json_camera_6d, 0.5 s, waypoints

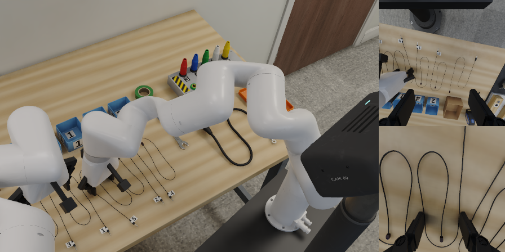R -254 159 1343, -11 62 78, -63 56 -53, 63. L -324 159 1064, -11 62 78, -70 51 -50, 89. Camera 1193, 11 -62 -78
{"right": {"position": [-0.254, 0.159, 1.343], "rotation": [0.769, 0.550, -0.326, -0.630, 0.563, -0.535], "gripper": 0.063}, "left": {"position": [-0.324, 0.159, 1.064], "rotation": [0.707, 0.599, -0.376, -0.699, 0.509, -0.502], "gripper": 0.089}}

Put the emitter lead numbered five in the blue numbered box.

{"right": {"position": [-0.254, 0.162, 1.346], "rotation": [0.769, 0.551, -0.326, -0.630, 0.565, -0.533], "gripper": 0.072}, "left": {"position": [-0.323, 0.159, 1.064], "rotation": [0.707, 0.599, -0.376, -0.699, 0.509, -0.502], "gripper": 0.089}}
